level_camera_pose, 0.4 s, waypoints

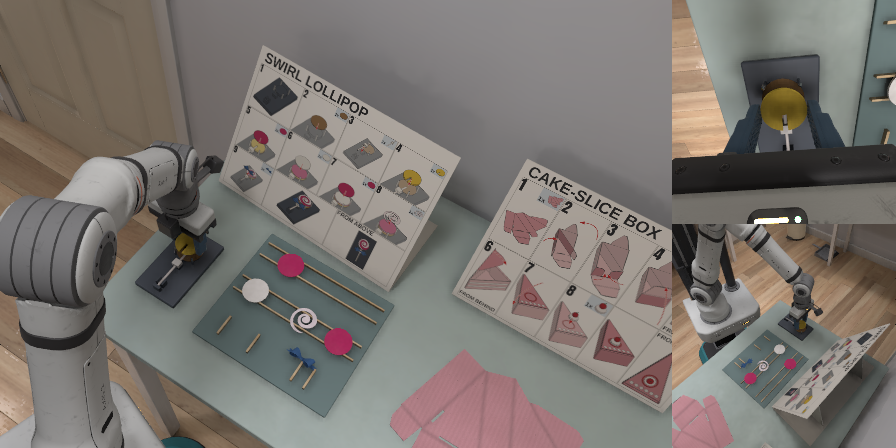R -185 1001 595, 0 100 0, 85 0 -52, 48. Camera 1053, 7 84 54, 100 -9 0
R454750399500600500585500448048

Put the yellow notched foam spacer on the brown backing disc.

R454754399500600500586500448046
